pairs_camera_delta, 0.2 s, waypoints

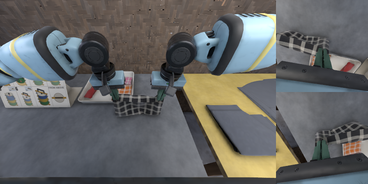R 97 23 403, -7 65 76, -100 -5 -5, 2. L -98 20 405, 7 64 76, -100 5 5, 2. Base. Head 0 46. Camera 1304, 0 -70 -72

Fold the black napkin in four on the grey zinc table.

R: position x=+0 y=+20 z=+1 rotation rx=-0.3 ry=+0.0 rz=+0.0 grip=+3 | L: position x=+0 y=+20 z=+1 rotation rx=-0.5 ry=+0.0 rz=+0.0 grip=+3 | base forward=+0 left=+0 turn_left=+0.0
